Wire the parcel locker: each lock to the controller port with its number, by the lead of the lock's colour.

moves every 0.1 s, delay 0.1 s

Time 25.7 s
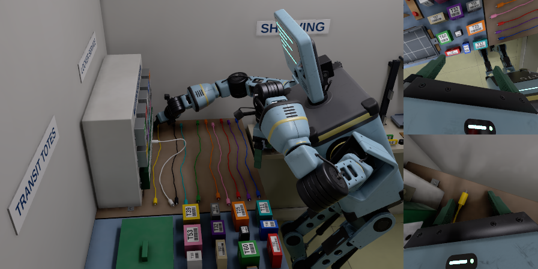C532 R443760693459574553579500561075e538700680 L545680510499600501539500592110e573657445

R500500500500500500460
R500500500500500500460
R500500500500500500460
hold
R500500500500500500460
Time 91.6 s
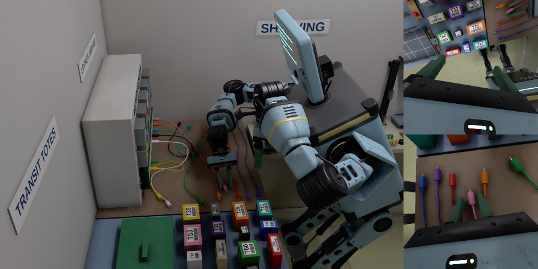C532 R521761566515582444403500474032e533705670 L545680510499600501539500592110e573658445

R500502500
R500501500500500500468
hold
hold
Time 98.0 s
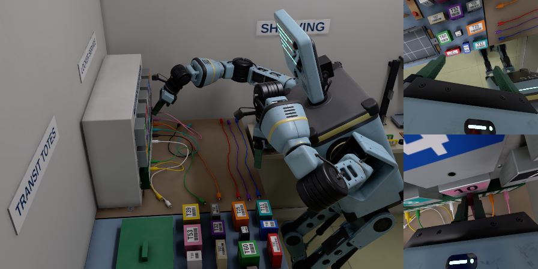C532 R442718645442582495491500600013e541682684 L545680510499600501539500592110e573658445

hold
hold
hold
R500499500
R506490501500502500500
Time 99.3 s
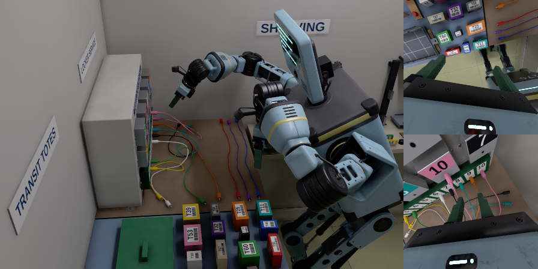C532 R466713656444581516528501596032e555680698 L545680510499600501539500592110e573658445

R536514518500518499500
R536515517500518499500
R536516517500518499500
R536516516500518499500
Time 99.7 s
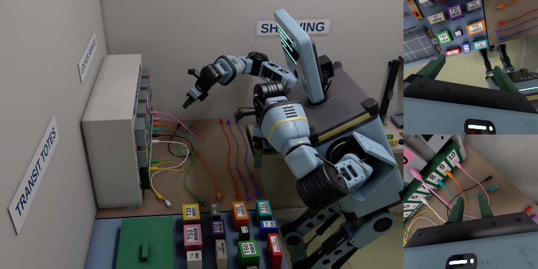C532 R482719664451582530553500585032e562683704 L545680510499600501539500592110e573658445

R537516516500518500500
R537517515500518500500e515503509
R537517515500518499500
R536517514500518499500
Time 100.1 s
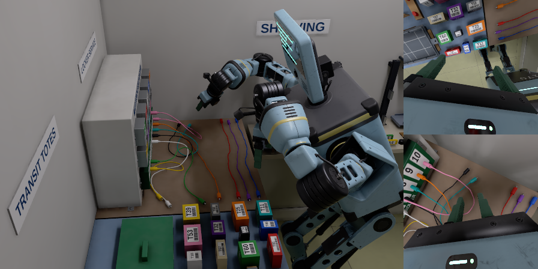C532 R498726671461582542574501567032e570685708 L545680510499600501539500592110e573658445

R536518513500518499500
R537519513500518499500
R537519513500518500500
R537518514501518500500
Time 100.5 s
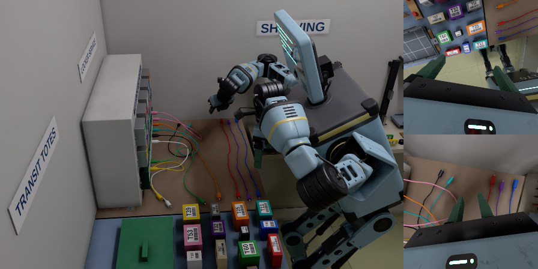C532 R514734677474582551590500545032e576688711 L545680510499600501539500592110e573658445

R536518514500518499500
R529521517500518499500
R521522522500518500500
R512520523500514500500
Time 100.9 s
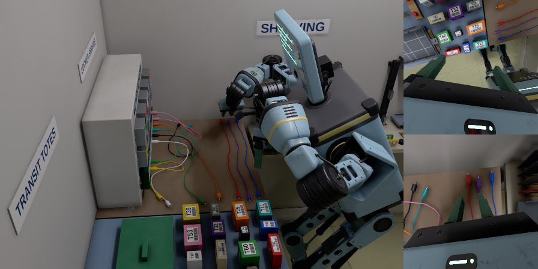C532 R528743684489582557598500519032e583690713 L545680510499600501539500592110e573658445

R505516521500508500500
R501510513500503500500
hold
R500500500
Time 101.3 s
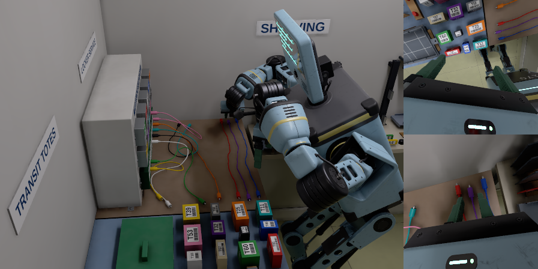C532 R531749692495582558600500508032e587691714 L545680510499600501539500592110e573658445

hold
hold
R499511507
R499521513
R499524514500500499500
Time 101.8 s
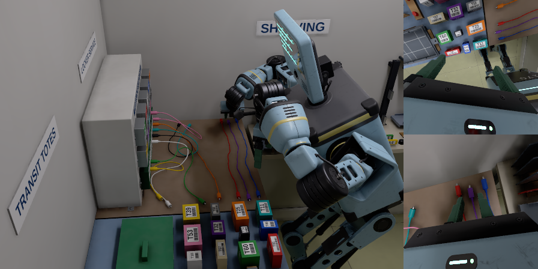C532 R530752694495582558600500508032e588692714 L545680510499600501539500592110e573658445

R499521510
R500516507
R500510505
R500505502
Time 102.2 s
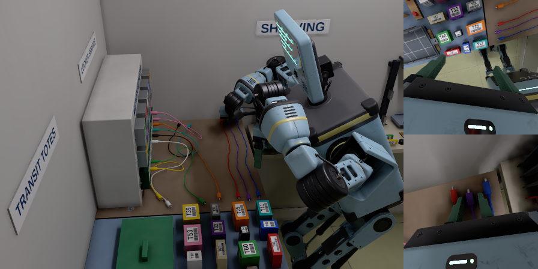C532 R530760698496582558600499508032e588692714 L545680510499600501539500592110e573658445

R500502500
hold
R500501500499500500468
hold
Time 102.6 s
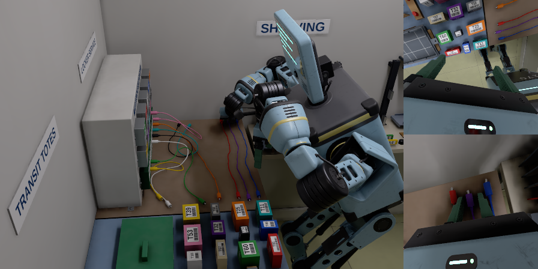C532 R530760698496582557600499508027e588692714 L545680510499600501539500592110e573658445

hold
hold
hold
hold
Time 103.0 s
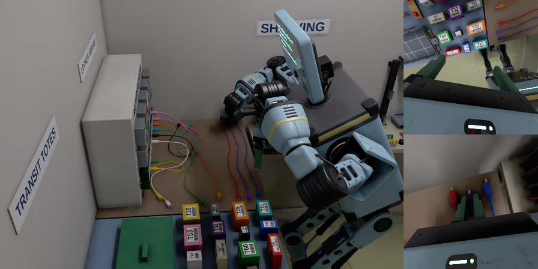C532 R530760698496582557600500508013e588692714 L545680510499600501539500592110e573658445

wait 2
R499486498500497500500
R498470494500492500500
R495463483500487500500
R491464473500484500500
